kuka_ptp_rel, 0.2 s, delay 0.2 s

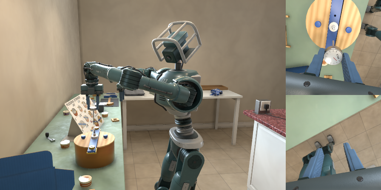R joints 99 84 -89 121 -83 98 54, 348 -365 250, 0 0 -100, -27 -96 0, 43. L joints 110 23 -98 79 108 -95 -39, 512 100 320, -1 1 -100, -100 7 1, 36. Torso joints 489. Base. Camera 385 1313 654, -11 -97 -22, -99 11 1

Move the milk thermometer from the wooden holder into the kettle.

R: PTP_REL {A1 -0.02, A2 0.01, A3 -0.01, A4 0.06, A5 -0.03, A6 -0.04, A7 0.04}
L: PTP_REL {A1 -2.84, A2 -2.34, A3 -0.69, A4 -0.70, A5 -1.82, A6 2.18, A7 1.96}
L: GRIP(0.0)
